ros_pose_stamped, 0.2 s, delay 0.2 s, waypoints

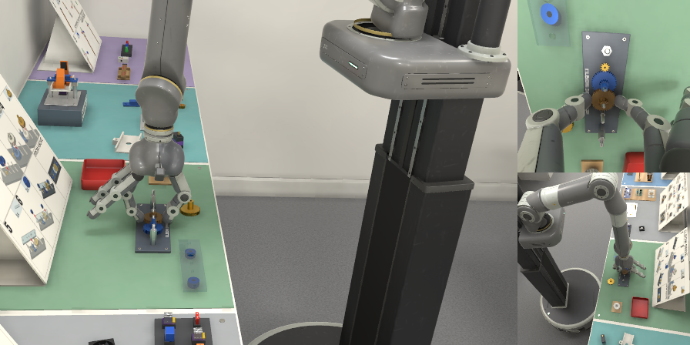R 493 -81 798, 3 0 -100, 98 -19 3, 35, tips 0 -31 176, 30 123 158, 0 27 178, -30 123 158. Camera 749 1143 1502, -33 -84 -43, -94 33 10
pose: {position: {x: 0.4933, y: -0.0806, z: 0.7975}, orientation: {x: 0.771, y: 0.637, z: 0.009, w: 0.010}}
gripper: {position: 0.0352}
thumb: {thumb_x: 0.0000, thumb_y: -0.0313, thumb_z: 0.1761}
index: {index_x: 0.0303, index_y: 0.1232, index_z: 0.1583}
middle: {middle_x: 0.0000, middle_y: 0.0272, middle_z: 0.1784}
ring: {ring_x: -0.0303, ring_y: 0.1230, ring_z: 0.1584}

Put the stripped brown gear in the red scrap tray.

pose: {position: {x: 0.4935, y: -0.0807, z: 0.7986}, orientation: {x: 0.771, y: 0.637, z: 0.009, w: 0.010}}
gripper: {position: 0.0194}
thumb: {thumb_x: 0.0000, thumb_y: -0.0216, thumb_z: 0.1733}
index: {index_x: 0.0303, index_y: 0.1162, index_z: 0.1644}
middle: {middle_x: 0.0000, middle_y: 0.0120, middle_z: 0.1729}
ring: {ring_x: -0.0303, ring_y: 0.1150, ring_z: 0.1644}
